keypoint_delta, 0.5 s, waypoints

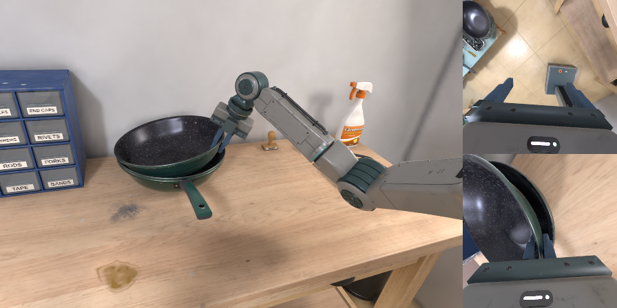R -6 423 765, -38 92 7, 91 38 -18, 13. L -199 200 -169, 0 100 0, 43 0 90, 110. Camera 555, 4 50 86, 100 -8 0

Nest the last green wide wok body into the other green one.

R502499500476489504520509495 L500500499500500501500500501
